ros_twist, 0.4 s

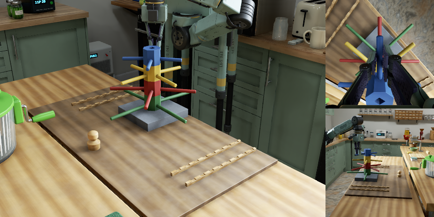R 628 20 240, 4 1 -100, -29 96 0, 11. Base. Camera 1832 561 621, -83 -35 -43, -39 92 -1

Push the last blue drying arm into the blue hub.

twist: {linear: {x: 0.022, y: 0.005, z: 0.000}, angular: {x: 0.00, y: 0.00, z: 0.00}}
gripper: {position: 0.006}
cmd_vel: {linear: {x: 0.000, y: 0.000}, angular: {z: 0.000}}
